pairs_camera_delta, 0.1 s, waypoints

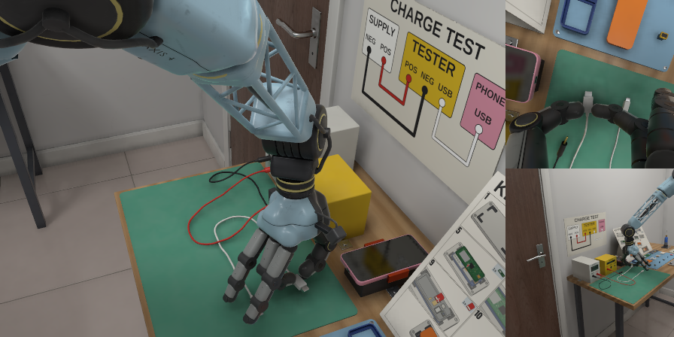R 75 191 849, 5 89 44, -83 28 -49, 10, tips 0 -21 157, 30 114 166, 0 13 159, -30 114 165. Camera 692, 0 -80 -60

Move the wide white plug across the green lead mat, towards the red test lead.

position x=-64 y=-12 z=-2 rotation rx=+0.0 ry=+15.5 rz=+11.7 grip=-10 thumb thumb_x=+0 thumb_y=+6 thumb_z=-2 index index_x=+0 index_y=-5 index_z=+4 middle middle_x=+0 middle_y=-8 middle_z=-2 ring ring_x=+0 ring_y=-12 ring_z=+8
